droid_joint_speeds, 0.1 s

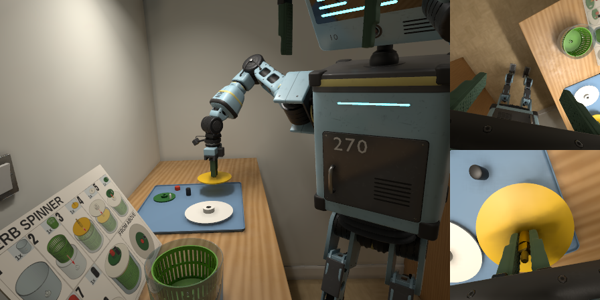R joints 55 131 -92 121 97 -46 51, 80 -604 88, 1 -1 -100, -89 -45 0, 15. L joints 142 -10 -118 25 -41 115 -145, 485 31 530, 1 0 -100, 0 -100 0, 110. Torso joints 512. Base. Camera 915 214 493, -72 -65 -25, -66 75 -5

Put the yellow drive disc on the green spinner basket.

[0.00, 0.01, 0.00, 0.01, 0.00, 0.00, 0.00, 1.00, 0.02, 0.03, 0.01, 0.06, 0.01, -0.02, 0.02, 0.00, 0.000, 0.000, 0.000, 0.00]
